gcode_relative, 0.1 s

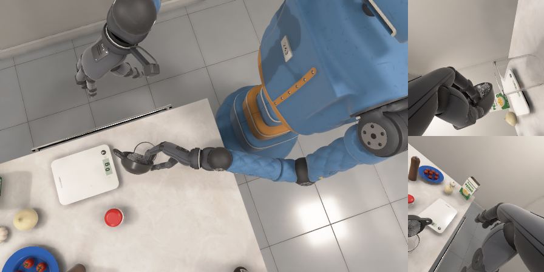R 595 -59 404, 0 0 -100, 100 0 0, 96, tips 17 -13 122, 29 106 124, 6 107 125, -18 107 121. L 606 131 148, 90 26 -34, -34 91 -21, 0, tips 17 -41 122, 25 -59 124, 6 -57 124, -14 -65 121. Camera 472 219 1007, -6 -15 -99, -95 32 1

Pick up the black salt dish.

T2 G91 G1 X0.0 Y0.0 Z0.0 A0.0 B0.0 C0.0 S0.0
